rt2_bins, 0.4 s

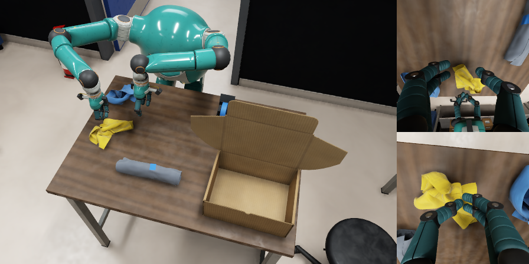R 542 -169 72, -2 -1 -100, -99 -12 3, 0, tips 0 -8 144, 12 7 146, -12 7 147. L 517 22 158, 6 -8 -100, 100 0 6, 47, tips 0 33 145, 12 -31 147, -12 -32 147. Base. Camera 1321 470 1184, -58 -15 -80, -25 97 1

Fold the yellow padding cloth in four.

0 127 137 126 129 129 177 208 128 122 128 128 134 128 128 135 128 128 128 128 128 128 128 159 128 128 128 128 128 128 128 128 128 128 128 128
